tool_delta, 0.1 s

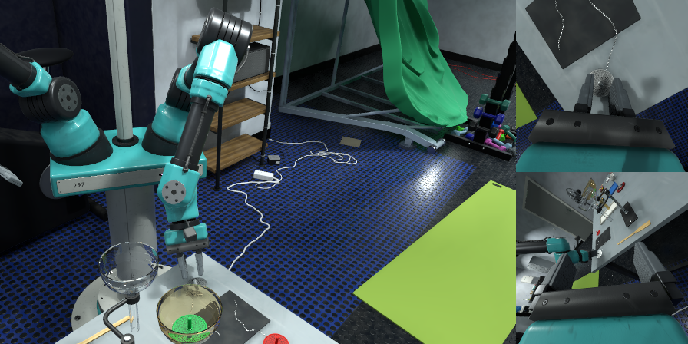R -501 560 760, 82 14 -55, -50 64 -58, 94. L -92 733 771, 24 82 -51, -97 19 -15, 26. Camera 783, 4 51 86, 100 -8 0

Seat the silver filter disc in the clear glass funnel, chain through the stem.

R500500500 L495501514500500500500
